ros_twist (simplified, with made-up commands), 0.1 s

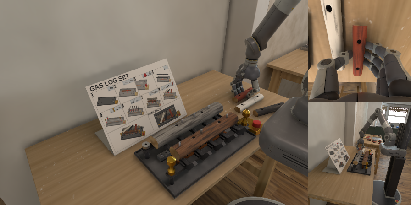R 440 -326 32, 4 -1 -100, 99 -9 5, 29, tips 0 -31 175, 30 22 178, 0 22 178, -30 22 178. Base. Camera -3 698 644, 64 -54 -54, -67 -74 -6

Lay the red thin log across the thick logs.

twist: {linear: {x: -0.017, y: 0.081, z: 0.121}, angular: {x: 0.00, y: 0.00, z: 0.34}}
gripper: {position: 0.015}
thumb: {thumb_x: 0.000, thumb_y: 0.000, thumb_z: 0.000}
index: {index_x: 0.000, index_y: 0.000, index_z: 0.000}
middle: {middle_x: 0.000, middle_y: 0.000, middle_z: 0.000}
ring: {ring_x: 0.000, ring_y: 0.000, ring_z: 0.000}
cmd_vel: {linear: {x: 0.000, y: 0.000}, angular: {z: 0.00}}
